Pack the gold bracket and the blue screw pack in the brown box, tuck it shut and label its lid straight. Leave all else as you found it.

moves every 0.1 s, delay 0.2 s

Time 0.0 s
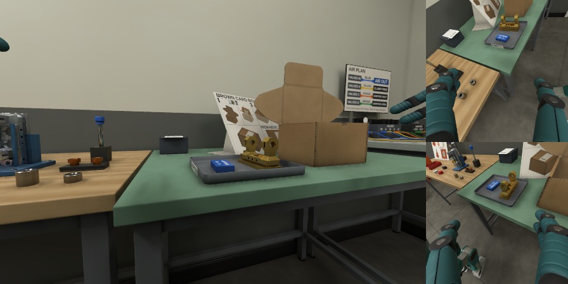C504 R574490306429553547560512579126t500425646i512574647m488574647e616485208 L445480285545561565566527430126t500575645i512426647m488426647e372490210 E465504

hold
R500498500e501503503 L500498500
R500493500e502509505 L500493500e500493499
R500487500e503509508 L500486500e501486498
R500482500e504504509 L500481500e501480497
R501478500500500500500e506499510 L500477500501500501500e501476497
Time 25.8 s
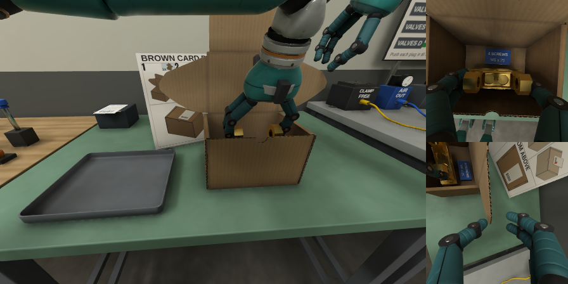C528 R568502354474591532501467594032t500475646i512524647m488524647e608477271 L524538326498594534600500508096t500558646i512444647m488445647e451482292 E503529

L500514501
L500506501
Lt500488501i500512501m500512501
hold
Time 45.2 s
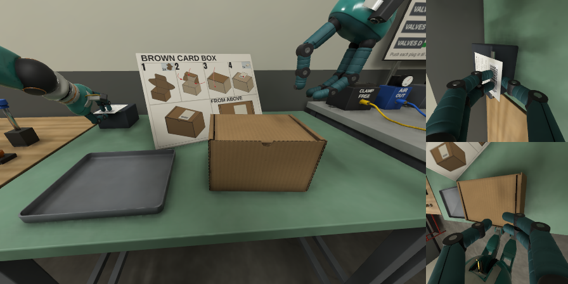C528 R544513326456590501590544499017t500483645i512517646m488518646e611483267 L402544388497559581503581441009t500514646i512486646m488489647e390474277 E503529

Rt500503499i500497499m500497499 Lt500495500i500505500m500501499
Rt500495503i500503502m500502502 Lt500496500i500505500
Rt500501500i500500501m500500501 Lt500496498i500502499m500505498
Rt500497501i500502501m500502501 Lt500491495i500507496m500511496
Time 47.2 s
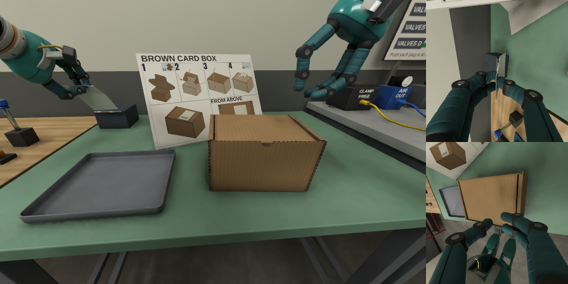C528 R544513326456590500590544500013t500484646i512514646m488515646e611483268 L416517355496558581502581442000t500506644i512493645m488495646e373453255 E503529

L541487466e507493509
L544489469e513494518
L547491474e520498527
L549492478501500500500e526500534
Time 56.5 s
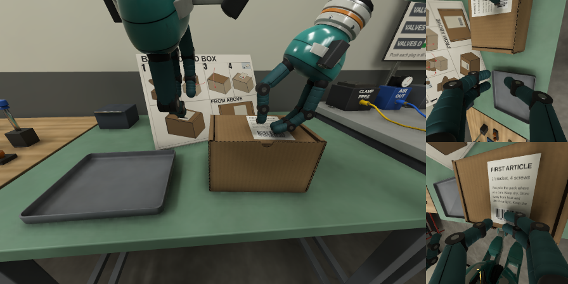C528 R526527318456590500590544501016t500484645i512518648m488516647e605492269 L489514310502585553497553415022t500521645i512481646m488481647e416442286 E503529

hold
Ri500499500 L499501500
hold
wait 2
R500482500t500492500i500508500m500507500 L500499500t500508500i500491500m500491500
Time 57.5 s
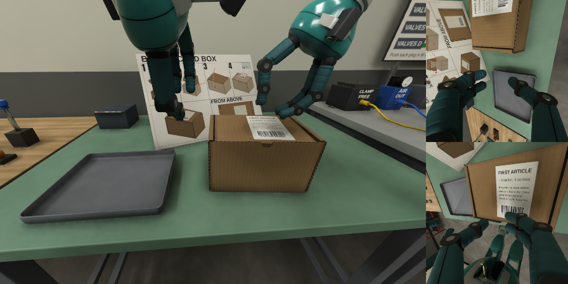C528 R527519319456590500590544501028t500477646i512522647m488522647e605488270 L488514310502585553497553415037t500528646i512474647m488474647e416442285 E503529

R535480504t500474500i500529499m500529499e514491491 L501488500t500527500i500474500m500477500e500489497
R537484504t500473499i500529499m500528499 L500493500t500522500i500482501m500480500
R534487504t500484501i500519500 Li500489500
R521492503t500490500 Li500492499m500491499
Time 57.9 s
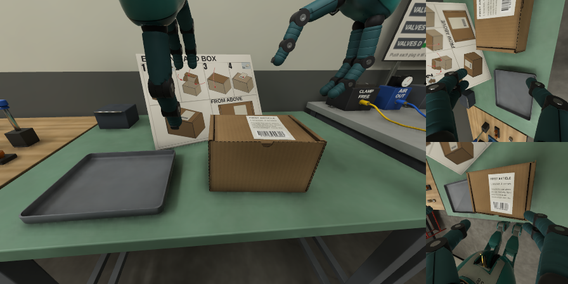C528 R541506320456590500590544500102t500440646i512559647m488559647e611481268 L489509310502585553497553415110t500565646i512437647m488438648e416438284 E503529

R509497501t500496500i500503500m500503500 Lt500503499
hold
Lt500501500
hold
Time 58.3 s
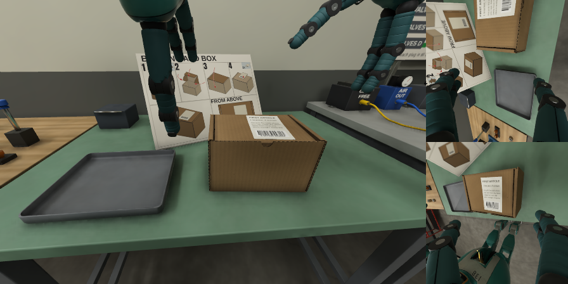C528 R549503321456590500590544500126t500426646i512574647m488574646e614479265 L489509309502585553497553415126t500575646i512427647m488427647e415438284 E503529

hold
hold
hold
hold
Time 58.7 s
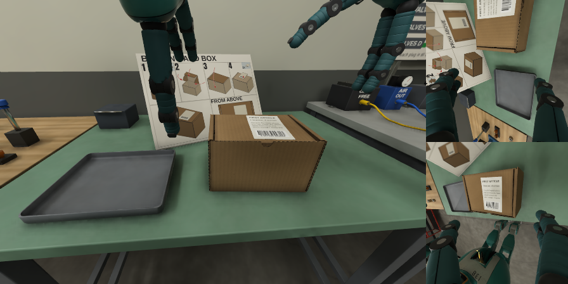C528 R549503321456590500590544500126t500425646i512575647m488574647e614479265 L488509309502585553497553415126t500575646i512426647m488427647e415438284 E503529

hold
hold
hold
hold
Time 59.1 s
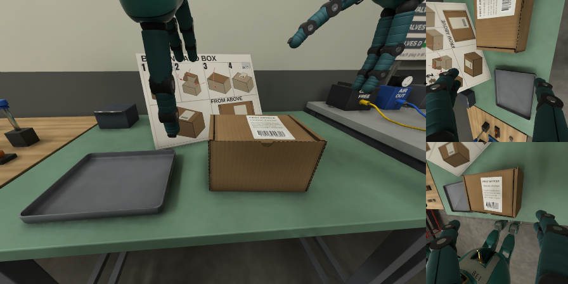C528 R549503321456590500590544500126t500425646i512575647m488574647e614479265 L489509309502585553497553415126t500575646i512426647m488427647e415438284 E503529

hold
hold
hold
hold
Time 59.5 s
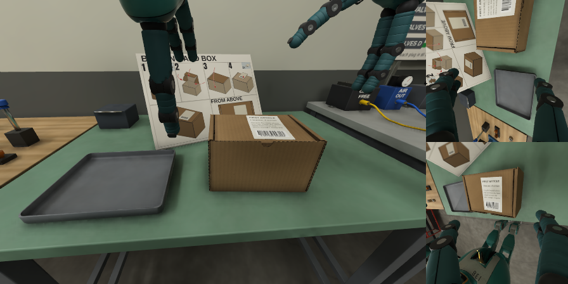C528 R549503321456590500590544500126t500425646i512575647m488574647e614479265 L489509309502585553497553415126t500575646i512426647m488427647e415438284 E503529

done
